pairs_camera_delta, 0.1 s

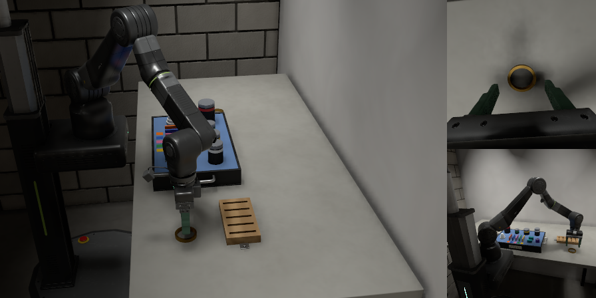R -103 190 1408, 1 88 48, -12 -48 87, 79. Base. Camera 903, -1 -87 -49

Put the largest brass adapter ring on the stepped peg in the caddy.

position x=+0 y=+15 z=+9 | base forward=+0 left=+0 turn_left=+0.0
